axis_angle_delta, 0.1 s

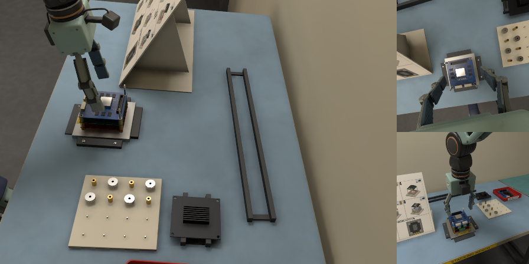R 417 135 113, 22 1 -98, 7 -100 1, 97. Base. Camera 585 -500 675, 6 68 -73, 100 1 9

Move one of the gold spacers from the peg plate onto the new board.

position: 0.2 -3.3 0.9; rotation: -0.07 0.14 0.99 15.7; gripper: 5.7
base: 0.0 0.0 0.0
